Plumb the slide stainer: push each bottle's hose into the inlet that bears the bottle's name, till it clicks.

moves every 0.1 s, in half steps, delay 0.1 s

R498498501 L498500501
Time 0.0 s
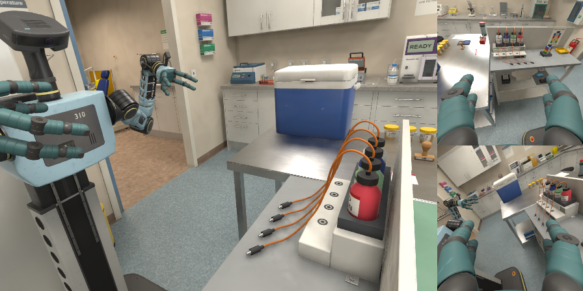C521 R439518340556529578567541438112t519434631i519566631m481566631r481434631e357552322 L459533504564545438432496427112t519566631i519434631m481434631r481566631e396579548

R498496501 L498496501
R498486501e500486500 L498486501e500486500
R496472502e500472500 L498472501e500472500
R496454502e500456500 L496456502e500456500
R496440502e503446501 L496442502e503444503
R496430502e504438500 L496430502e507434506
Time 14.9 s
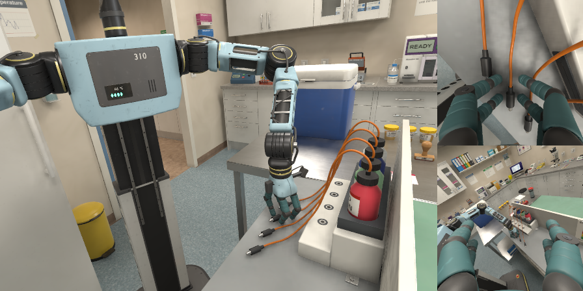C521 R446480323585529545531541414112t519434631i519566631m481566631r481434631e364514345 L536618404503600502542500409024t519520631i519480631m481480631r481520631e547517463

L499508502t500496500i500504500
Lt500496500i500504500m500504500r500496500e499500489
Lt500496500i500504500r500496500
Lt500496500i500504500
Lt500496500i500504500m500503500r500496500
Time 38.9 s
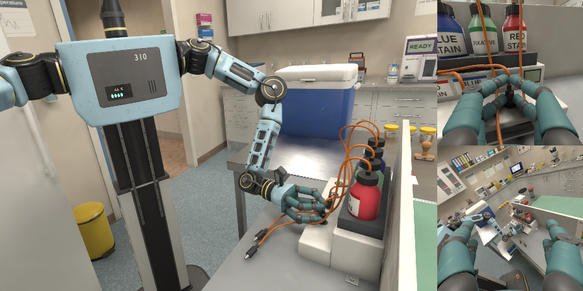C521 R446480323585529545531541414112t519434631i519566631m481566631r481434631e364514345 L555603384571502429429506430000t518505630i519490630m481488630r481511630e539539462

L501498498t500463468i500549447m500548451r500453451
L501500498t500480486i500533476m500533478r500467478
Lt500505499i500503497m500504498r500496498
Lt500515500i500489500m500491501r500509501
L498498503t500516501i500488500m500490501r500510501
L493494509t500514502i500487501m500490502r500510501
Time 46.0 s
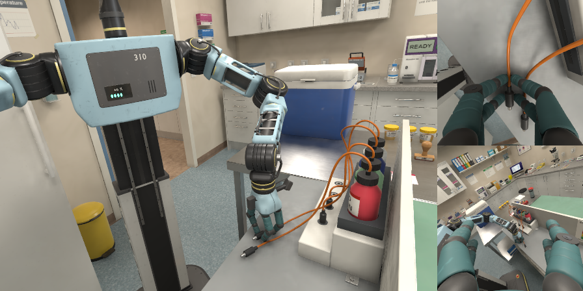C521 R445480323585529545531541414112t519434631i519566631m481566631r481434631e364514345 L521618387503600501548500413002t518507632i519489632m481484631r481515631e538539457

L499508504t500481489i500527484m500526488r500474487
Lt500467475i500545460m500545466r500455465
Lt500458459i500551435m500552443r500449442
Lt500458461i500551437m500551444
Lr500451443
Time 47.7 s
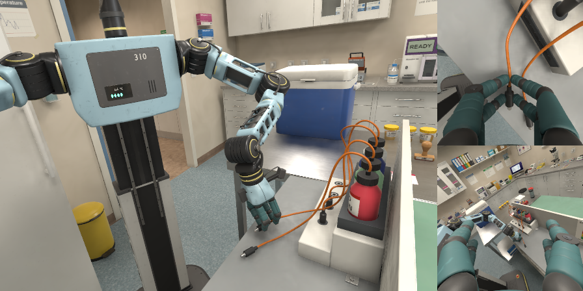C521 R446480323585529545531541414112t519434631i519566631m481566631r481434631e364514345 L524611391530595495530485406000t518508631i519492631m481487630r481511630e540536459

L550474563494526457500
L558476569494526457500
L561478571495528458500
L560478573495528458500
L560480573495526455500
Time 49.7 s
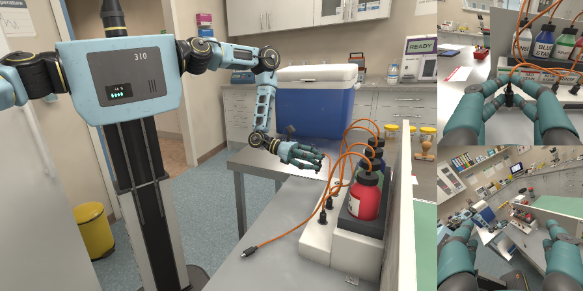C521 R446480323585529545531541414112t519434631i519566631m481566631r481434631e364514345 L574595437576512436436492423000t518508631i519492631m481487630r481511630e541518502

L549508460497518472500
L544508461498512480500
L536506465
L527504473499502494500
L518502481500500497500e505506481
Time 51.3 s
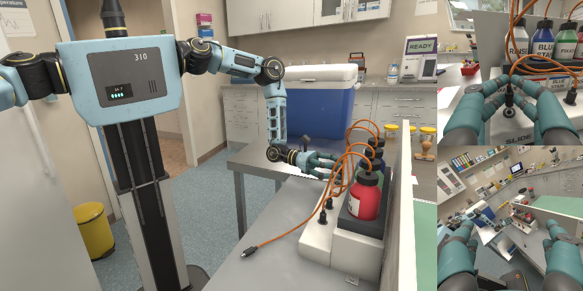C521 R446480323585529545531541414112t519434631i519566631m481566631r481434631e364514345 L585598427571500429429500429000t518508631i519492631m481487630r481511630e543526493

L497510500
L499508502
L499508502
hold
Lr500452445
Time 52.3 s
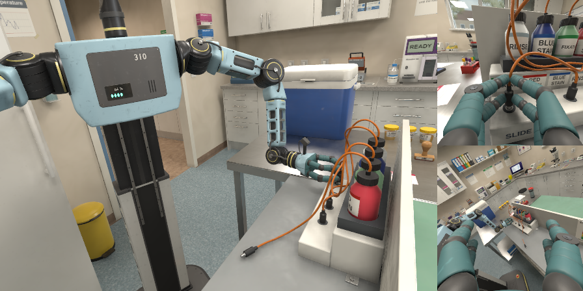C521 R446480323585529545531541414112t519434631i519566631m481566631r481434631e365514345 L584600428571501429429500429000t518507631i519492631m481487630r481509629e543528492

L501514498
L501520498
L501524498
L501526498
L501530498
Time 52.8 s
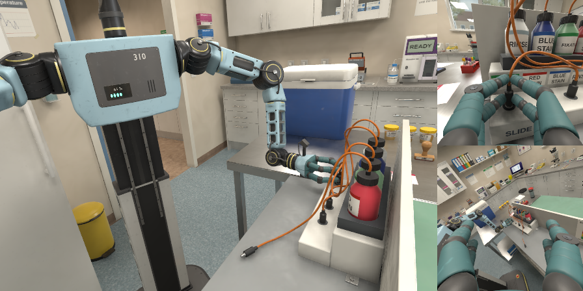C521 R445480323585528545531541414112t519434631i519566631m481566631r481434631e365514345 L584602428571500429429500429000t518507631i519492631m481487630r481509629e542530490

hold
hold
hold
hold
L504510498
L502500497
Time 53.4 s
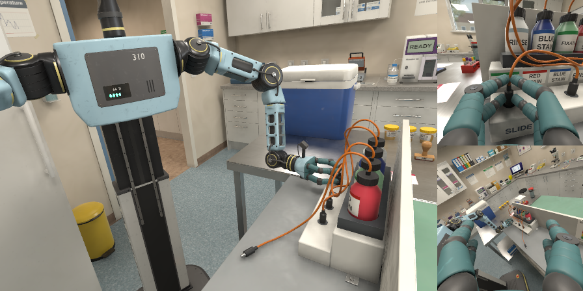C521 R444480323585528545531540414112t519434631i519566631m481566631r481434631e365514345 L584603428571498430430500429000t518507631i519492631m481487630r481509629e542531489

L502496497
L502494497
hold
hold
hold
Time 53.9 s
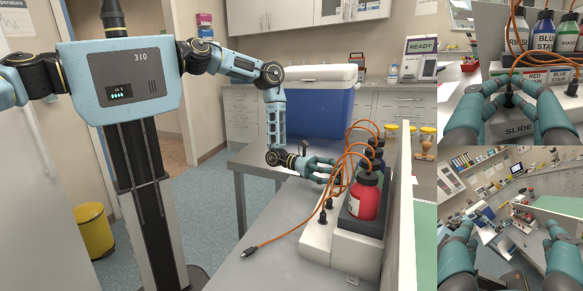C521 R446480323585529545531541414112t519434631i519566631m481566631r481434631e365514344 L584602428571501429429500429000t518507631i519492631m481487630r481509629e542529491

hold
L502498497t501459463i500549440m500550446r500453447
Lt500468475i500543459m500544463r500459464
L502500497t500491493i500517489m500519490r500484491
L501500498t500511500i500491500m500496501r500508502
L499498502t500513500i500487500m500492501r500512502
L492494507t501514501i500485501m500491501r500513502
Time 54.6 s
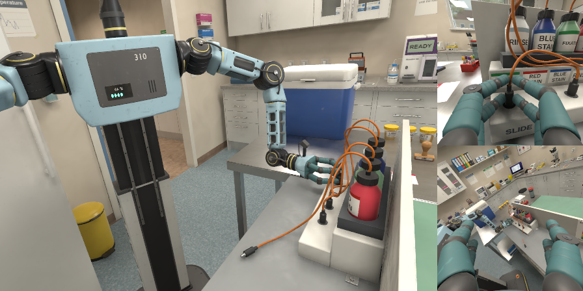C521 R446480323585529545531541414112t519434631i519566631m481566631r481434631e364514345 L584602428571501429429500429011t518515630i519488630m481484630r481514630e542530491

L482488516500500503500t501507501i500490501m500492501
L469480529501496506500t500502500i500497500m500497500r500503500
L459474539503492512500t500499500m500501500r500499500
L451470546504488521500i500501500
L446470539508484529500
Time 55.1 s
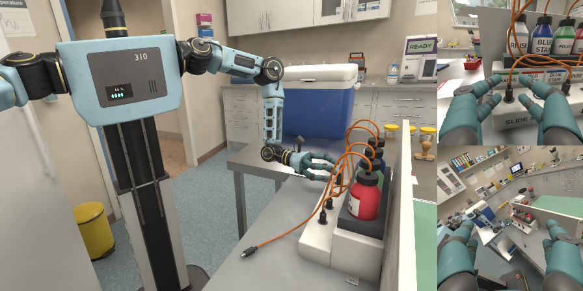C521 R446480323585529545531541414112t519434631i519566631m481566631r481434631e364514345 L578599433573506432432497427026t519521631i519479631m481479631r481521631e542524497

L443472524507482536500
L439478500509480540500
L436486475509478543500
L432494451509478543500
L430500434510478546500
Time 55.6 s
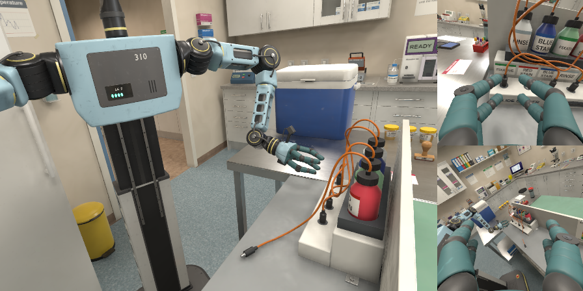C521 R446480323585529545531541414112t519434631i519566631m481566631r481434631e364514345 L567596433577530445446485417025t519521631i519479631m481480631r481521631e541516503

L428502423510478546500
L428504417510478546500
L429504416511478544500
L429506419512476546500e521526419
L428504417511476547500
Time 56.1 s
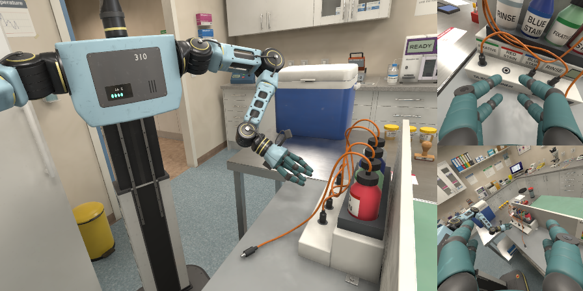C521 R446480323585529545531541414112t519434631i519566631m481566631r481434631e364514345 L553598417572557460467477408025t519521631i519479631m481480631r481521631e544521493

L429504419511476547500
L429504419511478547500
L431506420512478546500
L431506420512478546500
L431506417511476547500
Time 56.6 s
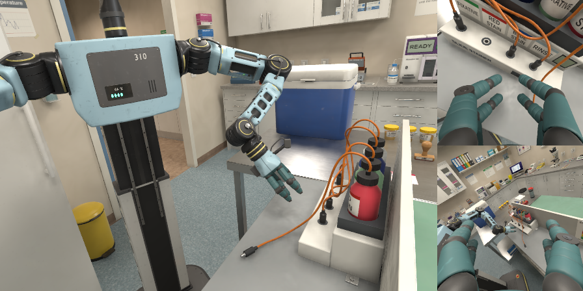C521 R446480323585529544531541414112t519434631i519566631m481566631r481434631e364514345 L540600401555580476489478403025t519521631i519479631m481480631r481521631e546526475

L431506417510476546500
L432504418510476546500
L431504420510476546500
L432506421510476546500
L437508428510476546500
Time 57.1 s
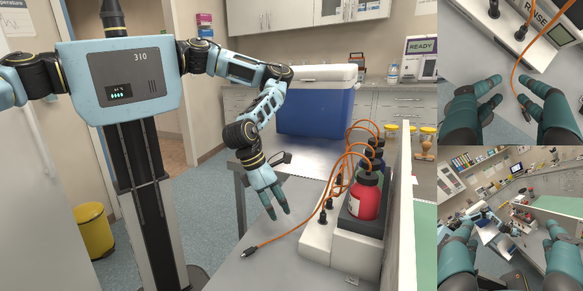C521 R446480323585529544531541414112t519434631i519566631m481566631r481434631e364514345 L526601384531595490512486402025t519521631i519479631m481480631r481521631e542530456

L445512434510478546500
L459516449508480542500
L470518464507482536500
L482518481505486527500
L492514491504490518500
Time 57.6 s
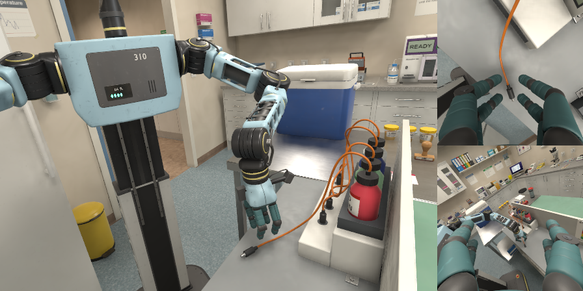C521 R446480323585529545531541414112t519434631i519566631m481566631r481434631e364514345 L517605374505600499528498404025t519521631i519479631m481480631r481521631e537534447

L498508499501494511500
hold
L500502503
hold
hold
hold
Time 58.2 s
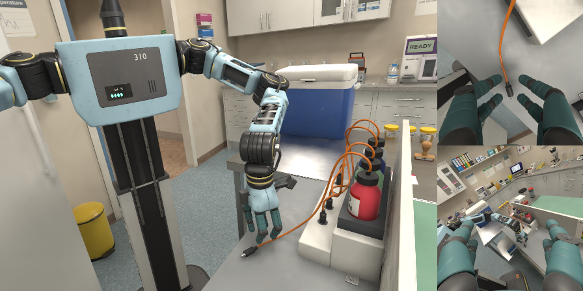C521 R446480323585529545531541414112t519434631i519566631m481566631r481434631e364514345 L517606374500600500530500405025t519521631i519479631m481480631r481521631e536535446

L498502503500496500500
L495508503498492499500
L489516504500484497500
L485522503500478497500
L480530502501474496500
L480536502501472496500
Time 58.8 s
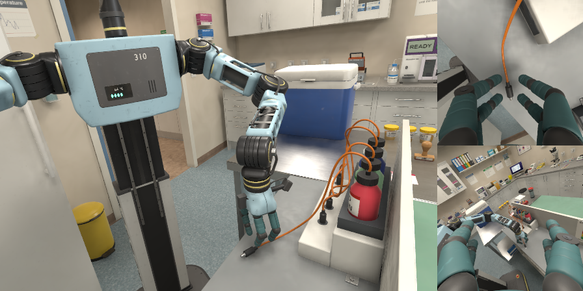C521 R446480323585529545531541414112t519434631i519566631m481566631r481434631e364514345 L515610374502600500540500409025t519521631i519479631m481480631r481521631e535537446

L483540502502474497500
L486540502501478498500
L492534504
L495526503
L499518504
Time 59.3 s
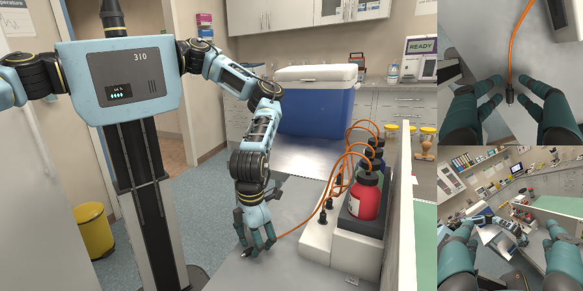C521 R446480323585529545531541414112t519434631i519566631m481566631r481434631e364514345 L512617374503600502552500415025t519521631i519479631m481480631r481521631e531540444

L500510503
hold
hold
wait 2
L500506503t500495500i500504500m500504500r500495500
L500508503
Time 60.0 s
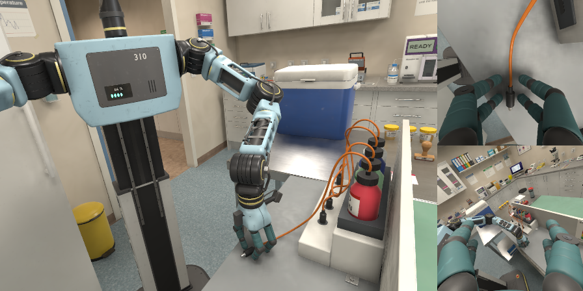C521 R446480323585529545531541414112t519434631i519566631m481566631r481434631e364514345 L512618374503600502552500415024t519520631i519480631m481480631r481520631e531541444

Li500504500
L500508503t500495500i500504500m500504500r500495500
Lt500495500i500504500
Li500504500m500504500r500495500
L500508503501500498500t500495500i500504500
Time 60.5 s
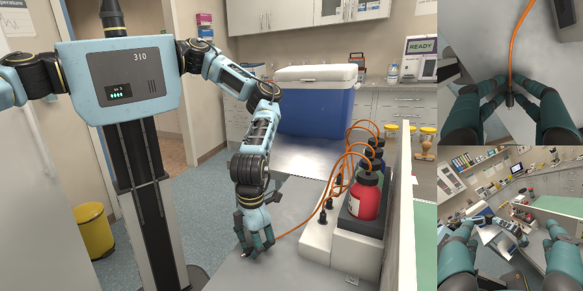C521 R446480323585529545531541414112t519434631i519566631m481566631r481434631e364514345 L512618374502600501553500415010t519512631i519486631m481483631r481516631e531541444

Lt500495500i500504500m500504500r500495500
Lt500495500i500504500
Lt500495500i500504500m500499500r500501500
L501508506t500495500i500504500r500501500
Lt500494500i500505500
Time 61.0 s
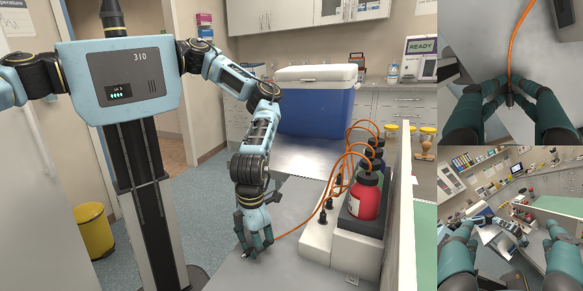C521 R445480323585529545531541414112t519434631i519566631m481566631r481434631e364514345 L512618374503600501553499415002t519507632i519489631m481484630r481515631e531541444

Lt500498499i500502499m500500501r500499500
Lt500481489i500528484m500527488r500473487
Lt500466474i500547459m500546465r500454463
Lt500458460i500552437m500552443r500450442
Lt500459461m500551444r500451443
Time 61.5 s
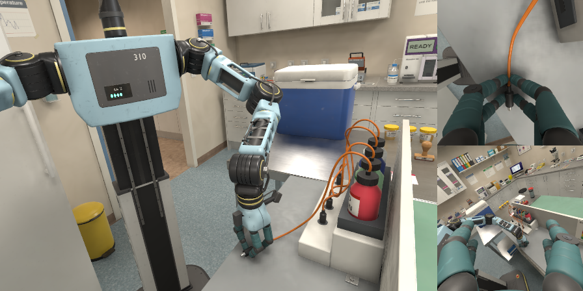C521 R445480323585529545531541414112t519434631i519566631m481566631r481434631e364514345 L512618374503600501552500415000t519506631i519490631m481486630r481511630e531541444

hold
Lt500460462i500550439
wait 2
L502502501499502494500
L500496503500504490500
L500488503498510483500
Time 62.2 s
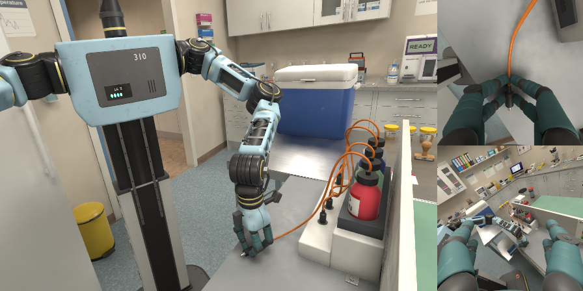C521 R445480323585529545531541414112t519434631i519566631m481566631r481434631e364514345 L512618374504600501552499414000t519506631i519491630m481487630r481511630e531541443

L500478503497514475500
L503466510495520468500
L508460516494524462500
L518462529495526458500
L530466539495528458500
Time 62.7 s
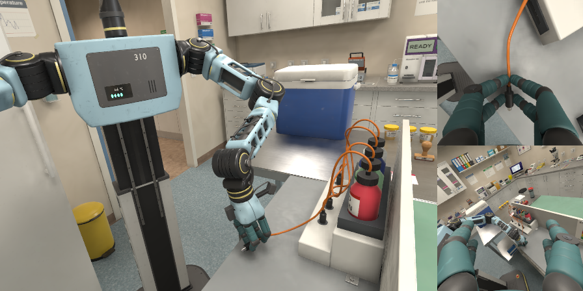C521 R446480323585529545531541414112t519434631i519566631m481566631r481434631e364514345 L514612376525597496538487409000t519506631i519491630m481487630r481511630e533538444

L541470551496528456500
L551474561496528456500e533472536
L556476567496528456500
L559478570495526458500
L561478571495526458500
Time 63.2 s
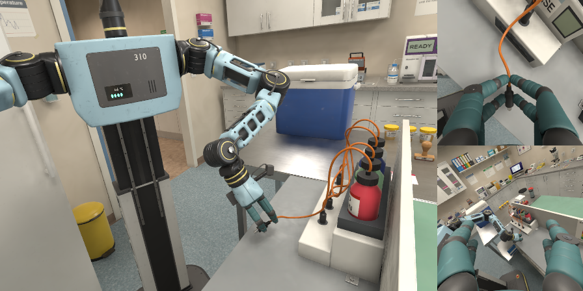C521 R446480323585529545531541414112t519434631i519566631m481566631r481434631e364514345 L524607386551585486514475404000t519506631i519491630m481487630r481511630e539533452

L561478571496526456500
L561480571496528456500
L561480571496528456500
L561480571496528456500
L561480571496528456500
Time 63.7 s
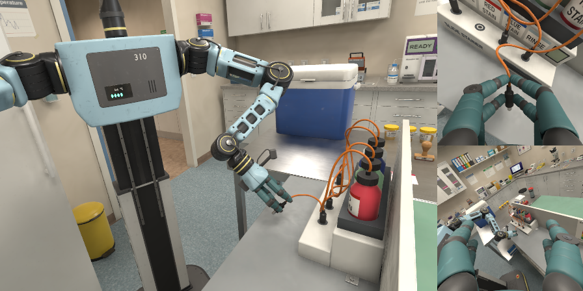C521 R446480323585529545531541414112t519434631i519566631m481566631r481434631e364514345 L537602400569566471487472405000t519506631i519491630m481487630r481511630e544529465

L561480571495528455500
L561480571494528457500
L561480571494528457500
L561480571494526457500e497484584
L561480568495526455500e490490589
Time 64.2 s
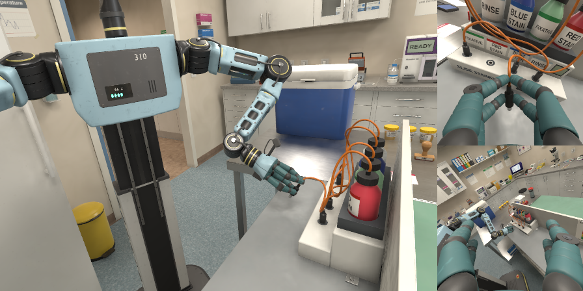C521 R446480323585529545531541414112t519434631i519566631m481566631r481434631e364514345 L550598413578542455461476411000t519506631i519491630m481487630r481511630e546525481

L562480567495528455500
L561484556495528455500
L560488540496528456500e490494545
L557496515496528456500
L556502493497526459500
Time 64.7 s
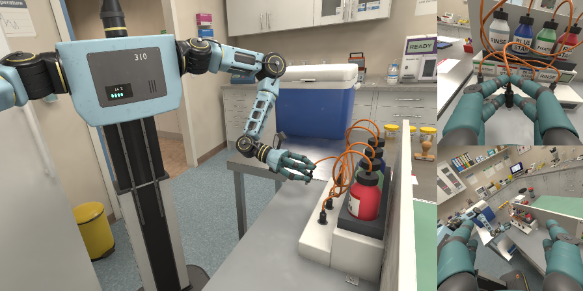C521 R446480323585529545531541414112t519434631i519566631m481566631r481434631e364514345 L562595422577517439440488421000t519506631i519491630m481487630r481511630e544523493

L554508474496524463500
L551510461497520472500
L547508460498514480500
L539506464499508489500
L527504473
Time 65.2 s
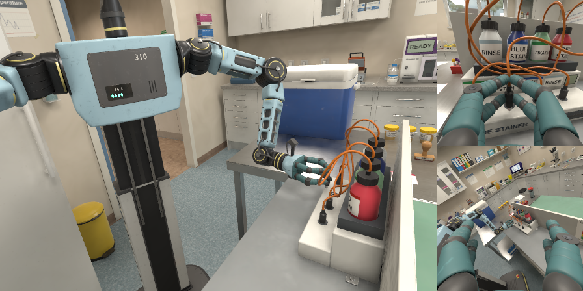C521 R446480323585529545531541414112t519434631i519566631m481566631r481434631e364514345 L572596415570501429429499430000t519506631i519491630m481487630r481511630e544527488

L518502481500500497500
L510500490
hold
L501500498
hold
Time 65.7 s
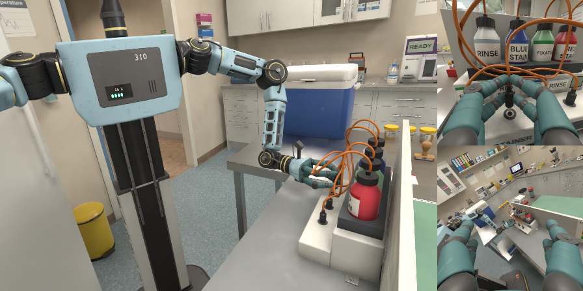C521 R446480323585529545531541414112t519434631i519566631m481566631r481434631e364514345 L575597413570500429429500430000t519506631i519491630m481487630r481511630e544528486

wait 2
L497502500501500498500
L496506499502500497500
L496508499
L497510500
L499510502
